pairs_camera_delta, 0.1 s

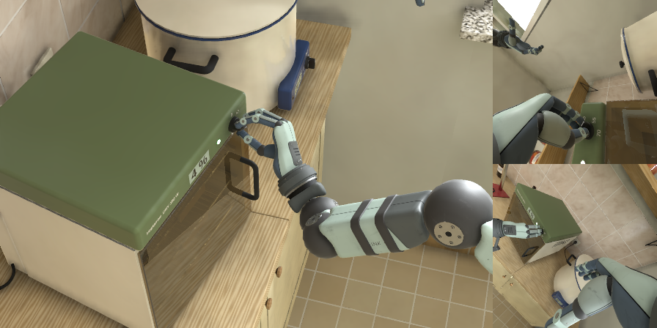R 225 -266 1298, 3 65 76, -96 -20 21, 81, tips 13 -10 103, 18 89 104, 3 90 105, -11 90 102. L -2 -62 1356, -87 -32 38, -27 94 19, 5, tips 13 -27 104, 17 -46 105, 3 -45 103, -10 -41 102. Camera 1312, -3 -65 -76

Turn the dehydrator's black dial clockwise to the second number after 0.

R: position x=+0 y=+0 z=+0 rotation rx=+0.0 ry=-0.1 rz=+0.1 | L: position x=+2 y=+0 z=+0 rotation rx=+0.1 ry=+0.0 rz=-0.1 grip=+1 thumb thumb_x=+0 thumb_y=+0 thumb_z=+0 index index_x=+0 index_y=-1 index_z=+0 middle middle_x=+0 middle_y=-1 middle_z=+0 ring ring_x=+0 ring_y=-1 ring_z=+0
